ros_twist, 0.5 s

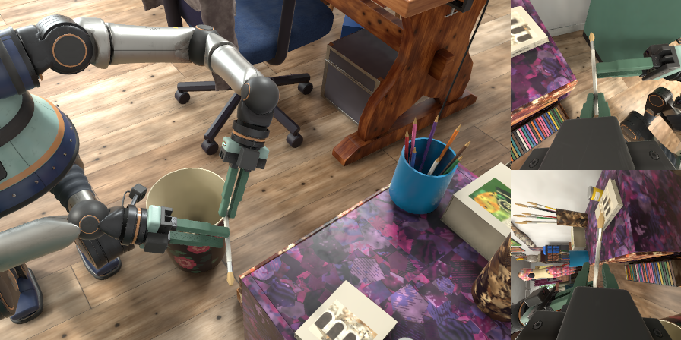R 475 310 128, 45 81 -38, -18 -34 -93, 24. L 433 354 130, 29 -53 -80, -44 -81 38, 7. Camera 899 98 845, -55 38 -75, 57 82 0

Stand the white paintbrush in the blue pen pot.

right_twist: {linear: {x: 0.008, y: 0.024, z: -0.015}, angular: {x: -0.01, y: -0.01, z: 0.00}}
right_gripper: {position: 0.000}
left_twist: {linear: {x: 0.000, y: 0.000, z: 0.000}, angular: {x: 0.00, y: 0.00, z: 0.00}}
left_gripper: {position: 0.000}
